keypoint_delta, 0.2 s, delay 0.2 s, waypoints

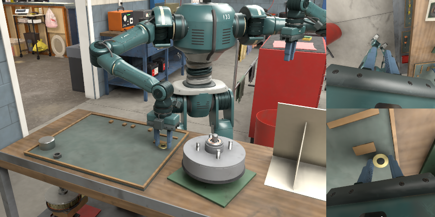R 0 551 973, 1 100 -1, 90 -1 -43, 38. L 509 275 1189, 0 100 0, -73 0 -68, 22. Base. Camera 1444, 0 39 92, 100 0 0

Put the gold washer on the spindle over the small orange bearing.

R500487500536500486468501517 L500500501499500498499501498 B500500500
